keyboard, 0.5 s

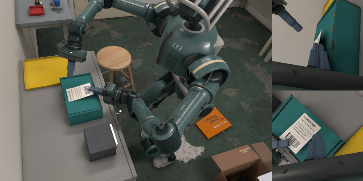R -221 760 724, -13 86 -49, -97 0 25, 0. L -121 815 687, -94 14 31, 16 99 5, 0. Base. Camera 906, 8 76 65, 99 -11 0

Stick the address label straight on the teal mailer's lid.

R> d10 f43 s46 L> x1
